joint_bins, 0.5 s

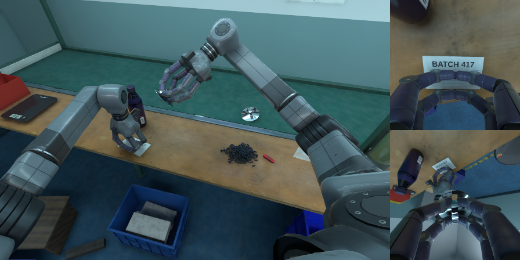R joints 47 50 -28 76 -71 93 10, 664 -220 273, 3 79 -61, -99 -5 -11, 4, tips 22 -12 175, 22 11 174, -22 12 174, -22 -10 174. L joints 67 0 -59 37 -128 88 -115, 740 -54 6, 0 -1 -100, -83 -56 0, 0, tips 21 8 156, 22 -9 156, -22 -7 155, -22 6 155. Torso joints 567. Camera 123 -39 640, 64 -34 -69, -47 -88 0

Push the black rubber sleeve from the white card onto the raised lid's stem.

128 128 128 128 128 128 128 0 128 128 128 128 128 128 128 128 128 128 128 128 126 127 127 126 128 125 127 1 128 128 128 128 128 128 128 128 128 128 128 128 128
